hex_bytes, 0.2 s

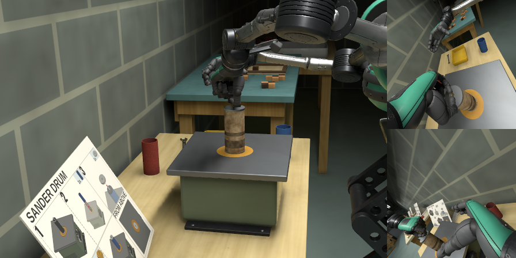R 88 295 1524, 2 18 -98, -100 0 -2, 96, tips 15 -12 123, 21 106 124, 4 106 125, -13 107 122, -28 104 102. L 94 345 1280, 0 100 -1, 21 -1 -98, 2, tips 18 -34 106, 18 -58 108, 6 -45 63, -10 -41 57, -22 -42 51. Base. Camera 633, -1 30 95, 100 4 0

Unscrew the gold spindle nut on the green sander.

80080080080080080000080080080080080080080080080080080080080080080080680D7FF80280747BFFF8008008008008008008008008008057EB7F6800800800800800800
